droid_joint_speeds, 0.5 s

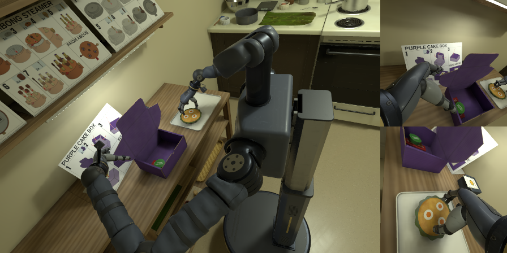R joints 21 72 -31 106 84 -51 -20, 488 -349 71, 1 0 -100, 77 64 1, 72, tips 15 3 124, 24 90 125, 7 90 126, -10 40 66, -21 38 59. L joints 72 57 -63 95 104 -48 35, 594 165 281, -13 -73 -67, -98 17 -1, 96, tips 15 12 123, 21 -106 124, 4 -106 125, -13 -107 122, -28 -104 102. Torso joints 738. Base. Camera -16 562 950, 36 -62 -70, -93 -31 -20

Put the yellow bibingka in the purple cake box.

[-0.03, -0.01, -0.01, -0.04, 0.02, 0.03, -0.06, 0.25, 0.000, 0.000, 0.000, 0.000, 0.000, 0.000, 0.000, 0.000, 0.000, 0.000, 0.000, 0.000, 0.000, 0.000, 0.000, 0.00, 0.00, 0.00, 0.00, -0.01, 0.00, 0.01, 0.00, 0.000, 0.000, 0.000, 0.000, 0.000, 0.000, 0.000, 0.000, 0.000, 0.000, 0.000, 0.000, 0.000, 0.000, 0.000, 0.000, 0.000, 0.000, 0.000]
